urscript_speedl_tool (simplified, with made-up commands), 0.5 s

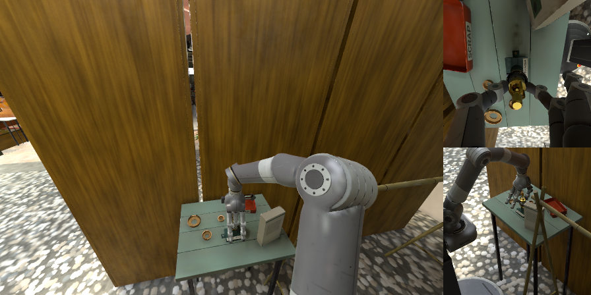R 63 657 539, 0 100 0, 7 0 -100, 30, tips 0 -28 176, 30 98 176, 0 25 178, -30 105 172. Base. Camera 776, 0 42 91, 100 0 0

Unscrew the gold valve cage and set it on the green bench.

speedl(in_tool([0.001, 0.000, 0.001, 0.01, 0.00, 0.36]), a=5)
rq_move(196)
set_thumb([0.000, -0.038, 0.010])
set_index([0.000, 0.000, 0.000])
set_middle([0.000, 0.057, 0.019])
set_ring([0.000, -0.004, 0.004])
set_base([0.000, 0.000, 0.000])
